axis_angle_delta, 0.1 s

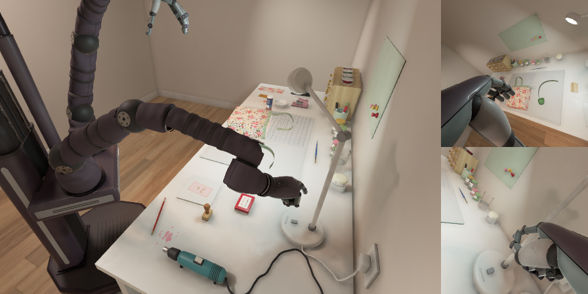R 719 -603 900, 32 0 -95, 95 -8 32, 0, tips 35 89 105, 29 117 140, 5 31 68, -9 30 61, -21 31 56. L 487 -56 1344, 0 0 -100, -100 0 0, 114, tips 15 24 137, 21 -109 141, 4 -109 140, -13 -110 136, -28 -111 118. Camera 339 -1012 1476, 29 77 -56, 94 -35 0

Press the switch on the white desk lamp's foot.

right position: -1.3 -0.8 -5.1; rotation: 0.01 0.99 -0.17 9.0; thumb: 0.0 0.0 0.0; index: 0.0 0.1 0.0; middle: 0.0 0.0 0.0; ring: 0.0 -0.1 0.0; little: 0.0 -0.1 0.1
left position: 0.0 0.0 0.0; rotation: -0.88 -0.46 0.05 0.1
